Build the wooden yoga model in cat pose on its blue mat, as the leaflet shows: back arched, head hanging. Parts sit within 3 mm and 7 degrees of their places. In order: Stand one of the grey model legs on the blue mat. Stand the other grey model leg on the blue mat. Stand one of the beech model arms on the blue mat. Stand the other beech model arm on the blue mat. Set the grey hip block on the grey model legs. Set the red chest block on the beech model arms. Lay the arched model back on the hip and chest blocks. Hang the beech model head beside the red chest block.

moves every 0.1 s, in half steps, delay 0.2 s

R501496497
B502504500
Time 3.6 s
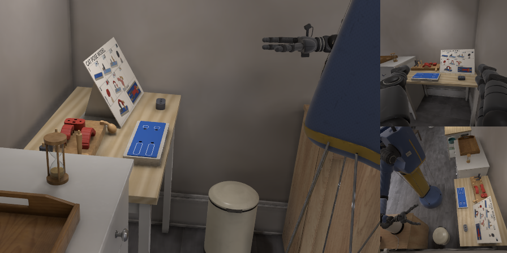C524 R594615713401507488489515598153t500408677i515590678m485590678e729643631

B507516500
B514530500
B520542500
R489496492 B523548500
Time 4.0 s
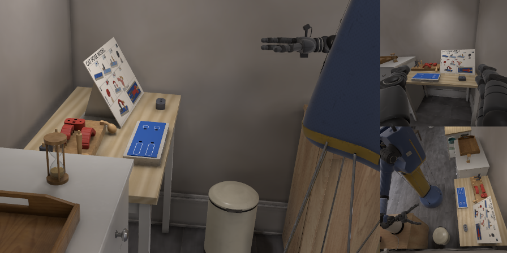C524 R589616710401507488489515598153t500408677i515590678m485590678e722643628

B523549501
B520544501
B516534501
B509519500
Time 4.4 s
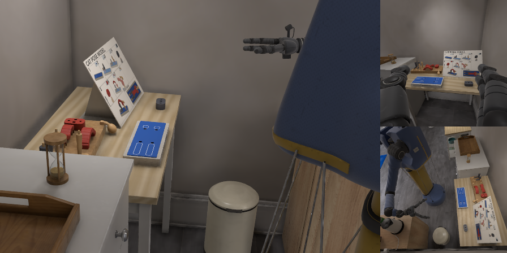C524 R567615698401508488489514598153t500408677i515590678m485590678e704643617

hold
hold
hold
hold
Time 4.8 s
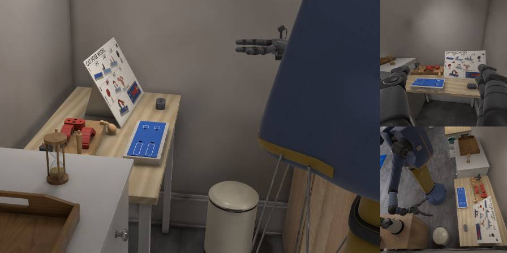C524 R565616696401507488489515598153t500408677i515590678m485590678e699643614

Rt500501500i500499500m500499500
R483486486502496499500t500509500i500491500m500491500
R473480478503492496500t500512500i500488500m500488500
R446492463506490494500t500511499i500489499m500489499
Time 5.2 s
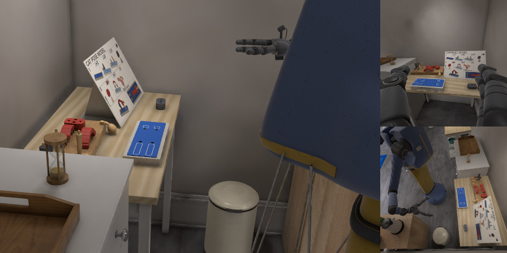C524 R563615695401507487488514598153t500411677i515587679m485587679e699643615

R424510448506488494500t500508499i500490499m500490499
R412520438506488494500t500507500i500489500m500489500
R412522438506488494500t500506500i500488500m500488500
R411522436506486494500t500506500i500488500m500488500
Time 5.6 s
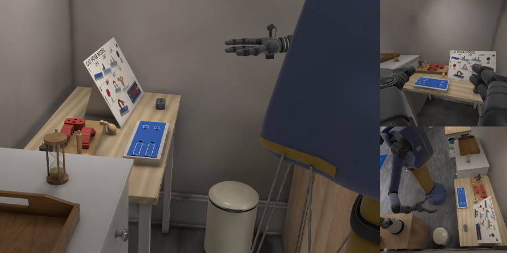C524 R549616686403512479481511597126t500424677i515572678m485572678e694643621

R410522437506486494500t500507500i500488500m500488500
R410522439508488494500t500508500i500488500m500488500
R410524439508488494500t500508500i500488500m500488500
R410522437508488493500t500509500i500488500m500488500
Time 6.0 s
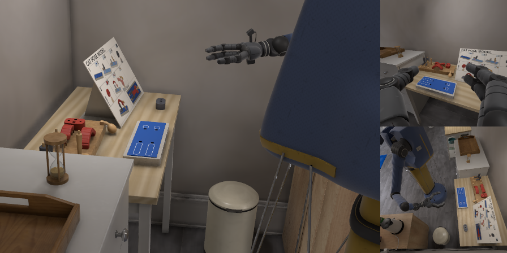C524 R530622674406517471472508596102t500433677i515557678m485557678e685645628

R412522438505488493500t500509500i500488500m500488500
R412522438505486493500t500510500i500495500m500495500
R410524437506486494500t500510500i500495500m500495500e425510534
R410524439508488494500t500510500e419512527
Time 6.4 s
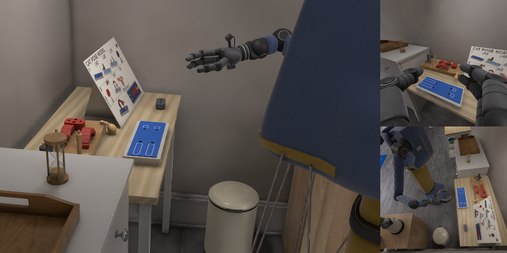C524 R511627661410522463463505593078t500444677i515544678m485544678e672646636

R410522439508488494500t500502500
R410520439508488493500t500511499i500490499m500490499
R410522439505488493500t500505500i500499500m500499500
R412522438505488493500
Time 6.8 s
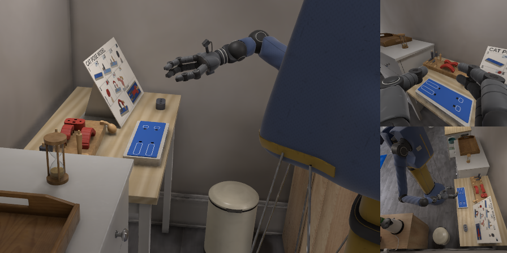C524 R492633649415528456454503589066t500452677i515540678m485540678e655648641

R410522439508488494500
R410522437508486494500
R410522439508488494500
R410522437506488494500i500501500m500501500e394502502
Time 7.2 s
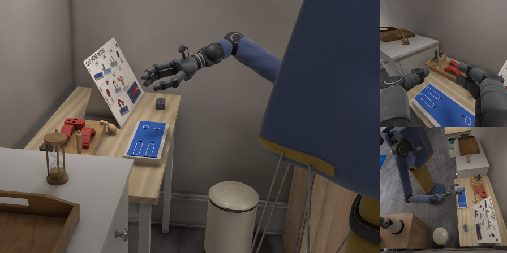C524 R471639635422534448445501584062t500456677i515541678m485541678e635649645

R412522438506488494500e395500500
R412522438507488492500e395494500
R412522438507488492500
R410520437508488494500e404474515
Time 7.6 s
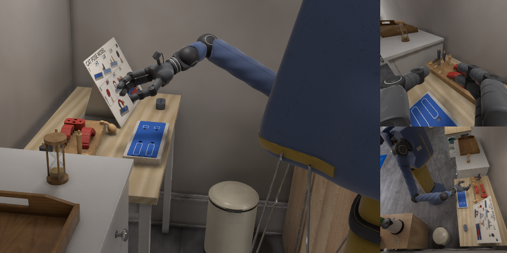C524 R455644624428539443439501579063t500456677i515541678m485541678e613649645

R412520438508488494500e411462525
R414520442508488493500e406464514
R414522442508488494500
R410522437506488494500
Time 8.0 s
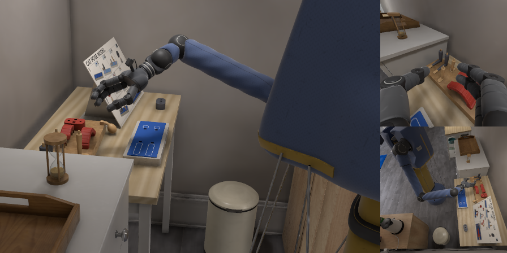C524 R436649612435545439431500573063t500456677i515541678m485541678e593643648

R410520437506488494500
R412520438508488494500
R417520443508490494500
R425518449507492496500
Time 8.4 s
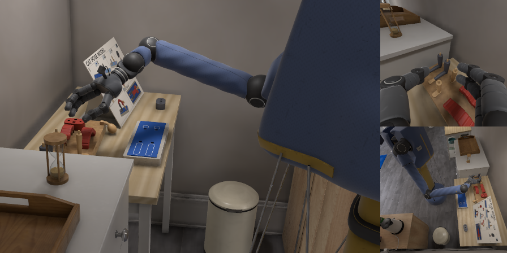C524 R417655599443550434424500565063t500456677i515541678m485541678e570637644

R441516457507492496500
R464516472505494497500
R483518486504496498500
R496512497
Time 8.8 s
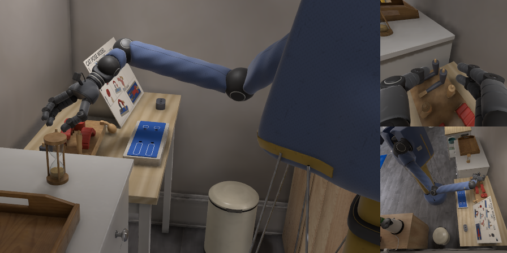C524 R404660590450554433420500560063t500456677i515541678m485541678e554631639

R501502497
hold
hold
hold
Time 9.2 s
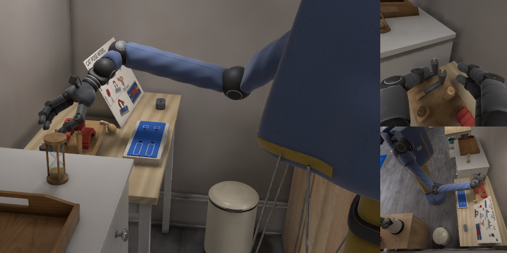C524 R404661590450554433420500560063t500456677i515541678m485541678e553631639

hold
R500496496
hold
R502496495
hold
R501496497
hold
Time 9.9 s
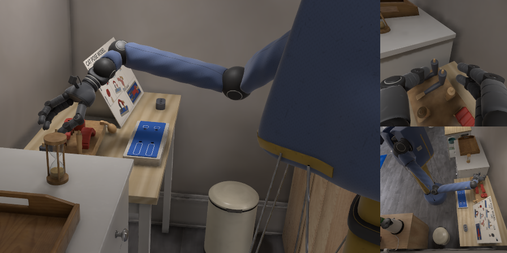C524 R404661590450554433420500560063t500456677i515541678m485541678e553631639

hold
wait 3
R496518488501500497500t500505500i500495500m500495500
R491538482501498497500
R489546479501498497500t500505500i500495500m500495500
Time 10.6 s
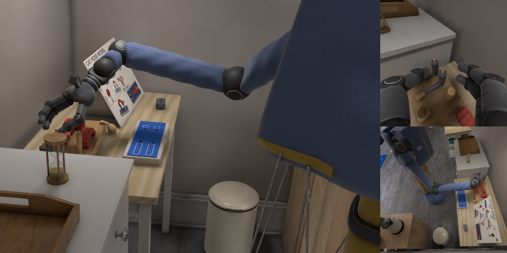C524 R403663589451555433420501560059t500459677i515539678m485539678e553631638

R492542486t500505500i500495500m500495500
R496536488t500505500i500495500m500495500
R498528492t500505500i500495500m500495500
R499514494t500505500i500495500m500495500
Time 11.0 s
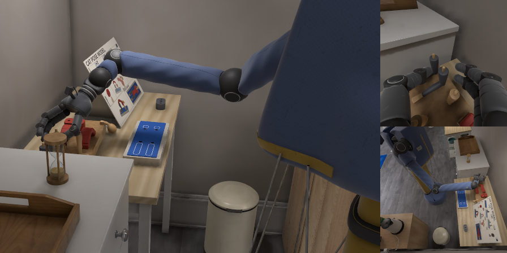C524 R401672586452555432419501559048t500464677i515534678m485534678e551632635

R500504496t500505500i500495500m500495500
Rt500505500i500495500m500495500
Rt500505500i500495500m500495500
Rt500505500i500495500m500495500
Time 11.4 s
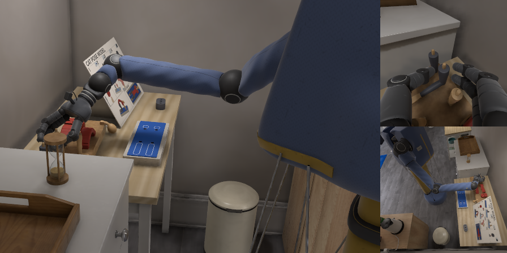C524 R401674586451555432419501559035t500471677i515527678m485527678e551633634

Rt500505500i500495500m500495500
Rt500505500i500495500m500495500
Rt500505500i500495500m500495500
Rt500505500i500495500m500495500
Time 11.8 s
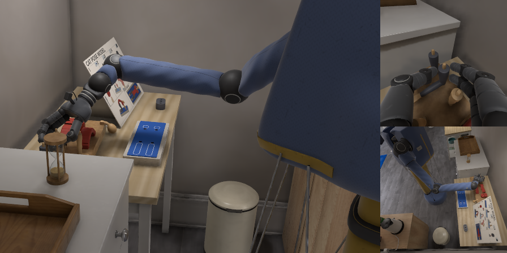C524 R401674586451555432419501559024t500476677i515522678m485522678e551633634

Rt500501500i500499500m500499500
Rt500505498i500497499m500497499
Rt500510496i500494497m500494497
Rt500513495i500491497m500491497
Rm500491497
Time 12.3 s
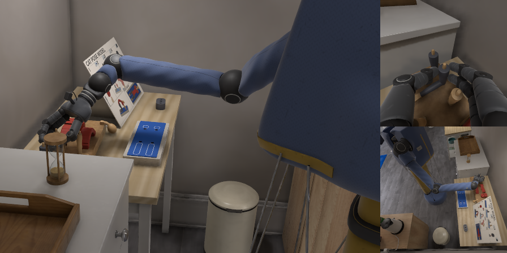C524 R401674586451555432419501559020t500478677i515520678m485521678e551633634

R501494497i500491497m500491497
R501482497
R501468497
R501446497
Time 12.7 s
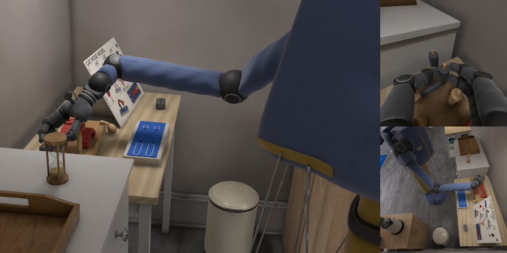C524 R401673586451555433419501559019t500479676i515520678m485520678e551632634

R501428497
R499406498
R502396499e485456535
R511390503500506500500e505458552
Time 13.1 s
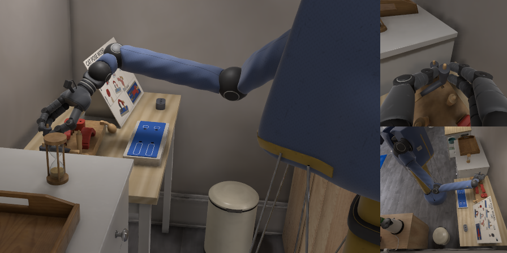C524 R401659586451556433420501559019t500479676i515520678m485520678e549629637

R528400510500514500500e529480546
R549430519500524500500
R563462528500532500500
R567492532498536501500
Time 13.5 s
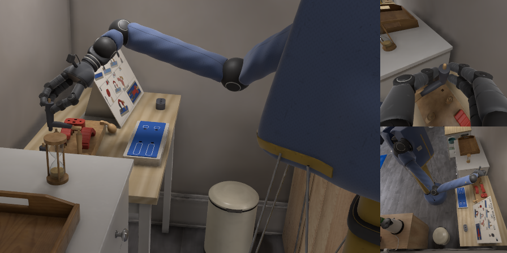C524 R406639589445556439426501567019t500479676i515520678m485520678e556626646

R566506530498538501500e600570492
R566518530498538501500e601570482
R565520528501536502500e600560483
R566520530501536502500
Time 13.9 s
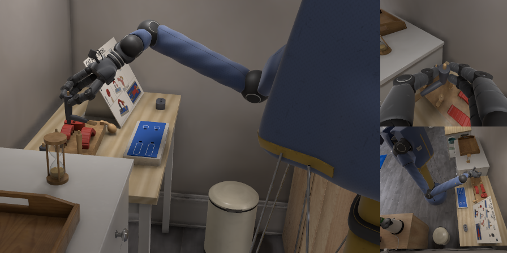C524 R420640596430556455447501585019t500479676i515520678m485520678e577639646

R566522530500538500500
R566522530500538500500
R564520529501538502500
R565522528501538502500
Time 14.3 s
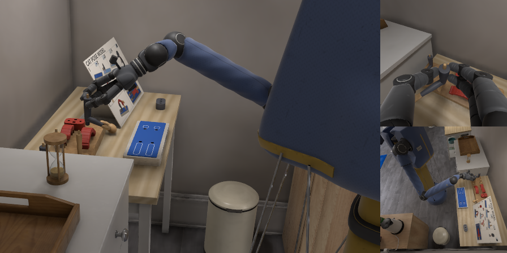C524 R434644604421556476471501596019t500479676i515520678m485520678e597649642

R564520531501540502500
R564520529501538502500
R564522529503540501500e587532460
R562520530503540501500
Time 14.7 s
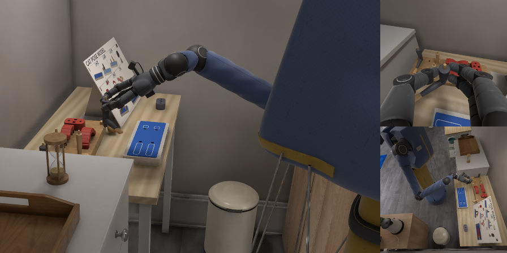C524 R447649611417555498498501600019t500479676i515520678m485520678e615657635

R561520529501538502500
R554518525501532502500e570530444
R547516520503530501500e555530438
R539512518503528501500e542524443
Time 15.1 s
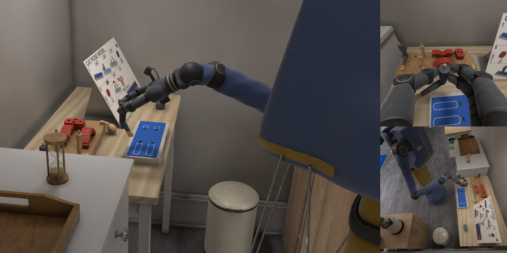C524 R460653619419555519524501597019t500479676i515520678m485520678e631662626

R537512519503526501500e532514462
R535510518503522501500e519508481
R534510516503522501500e505506488
R533510519503524501500e491508484
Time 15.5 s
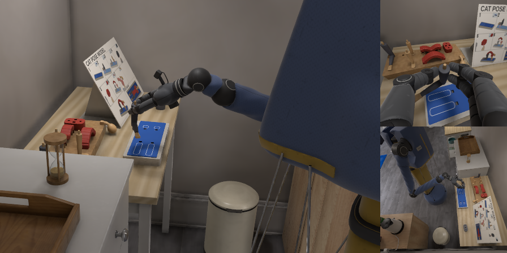C524 R469655623424555534541501591019t500479676i515520678m485520678e638667616

R535514518503524501500e481514469
R535516518502524499500e472524447
R535518518504524498500e467530427
R529530516504522498500
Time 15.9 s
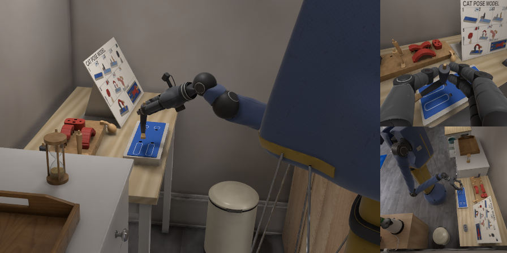C524 R476658627429555544553501585019t500479676i515520678m485520678e637669609

R522546511504518498500
R511546508
R503536501
R499520498502502499500
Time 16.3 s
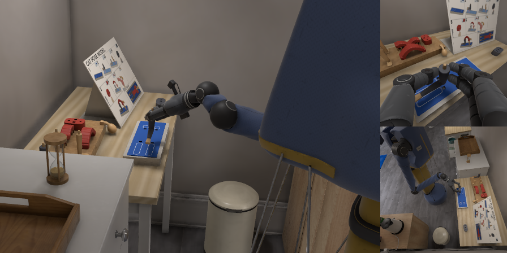C524 R481666630434555552562500578019t500479676i515520678m485520678e637673600

R500504496
hold
hold
hold
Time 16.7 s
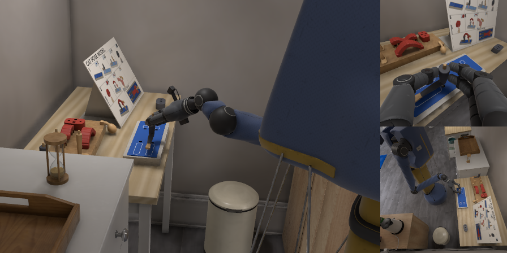C524 R481668630435555553563500578019t500479676i515520678m485520678e637673599

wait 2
R501498497
R502498499496500497500
R503500501495502496500
R502502499495502496500
R504506498
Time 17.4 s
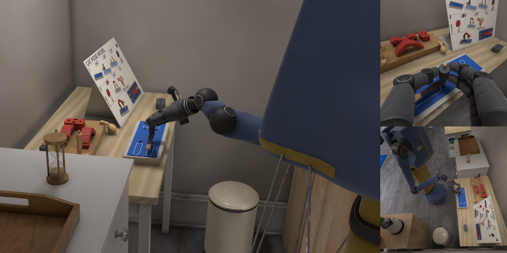C524 R481669630435556552563500578019t500479676i515520678m485520678e636673599

R502504499499500498500
R502502499
R501502497
R501502497
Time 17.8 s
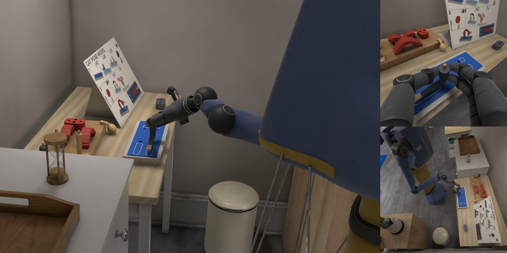C524 R481670631437558551563500578019t500479676i515520678m485520678e636673599

R500502496
R500502496
R501506497e509496509
R501508497e510496510
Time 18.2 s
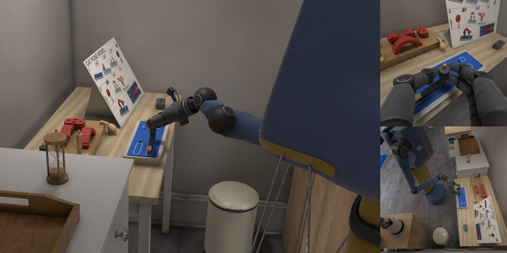C524 R481672631437558551563500577019t500479676i515520678m485520678e637673598

R501508497
R502506495
R500506496
R500506496
